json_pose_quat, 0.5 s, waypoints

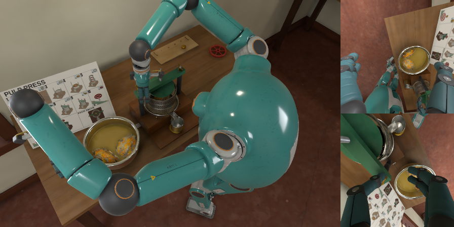R 401 35 282, -1 1 -100, -49 87 1, 48, tips 0 -34 146, 12 31 146, -12 31 147. L 498 405 391, 0 0 -100, 71 -70 0, 126, tips 0 88 137, 12 -87 139, -12 -87 139. Base. Camera 64 597 1104, 20 -52 -83, -92 -39 2
{"right": {"position": [0.401, 0.035, 0.282], "rotation": [0.001, 0.252, -0.968, -0.005], "gripper": 0.048, "thumb": [0.000, -0.034, 0.146], "index": [0.012, 0.031, 0.146], "middle": [-0.012, 0.031, 0.147]}, "left": {"position": [0.498, 0.405, 0.391], "rotation": [0.001, -0.922, -0.386, -0.001], "gripper": 0.126, "thumb": [0.000, 0.088, 0.137], "index": [0.012, -0.087, 0.139], "middle": [-0.012, -0.087, 0.139]}, "base": [0.000, 0.000, 0.000]}

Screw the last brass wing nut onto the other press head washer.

{"right": {"position": [0.434, 0.051, 0.282], "rotation": [0.001, 0.252, -0.968, -0.006], "gripper": 0.045, "thumb": [0.000, -0.031, 0.145]}, "left": {"rotation": [0.000, -0.922, -0.386, -0.001], "thumb": [0.000, 0.087, 0.138], "index": [0.012, -0.086, 0.139], "middle": [-0.012, -0.086, 0.138]}}
